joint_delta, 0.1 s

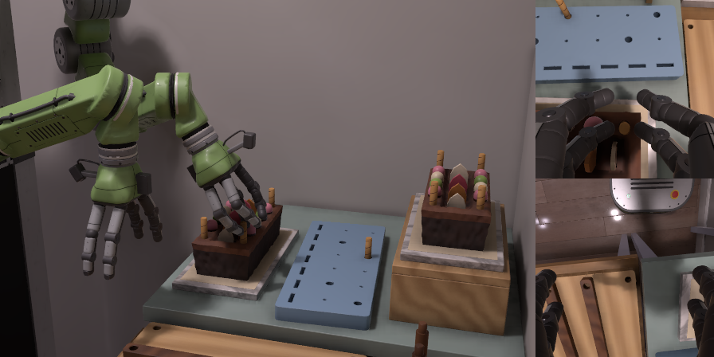R joints -10 -66 96 80 125 142 45, 338 -154 117, 0 0 -100, 0 100 0, 126, tips 18 -74 147, 18 74 147, -18 74 147, -18 -74 147. L joints -35 -39 82 68 12 -103 159, 485 16 125, 53 4 -85, 8 -100 0, 21, tips 18 19 147, 18 -18 147, -18 -18 146, -18 18 146. Torso joints 750. Base. Camera 919 -1035 587, -34 89 -32, 93 36 0

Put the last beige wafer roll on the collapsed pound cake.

L500500500500500500500499t500499500i500501499m500500500r500500500 B500500500
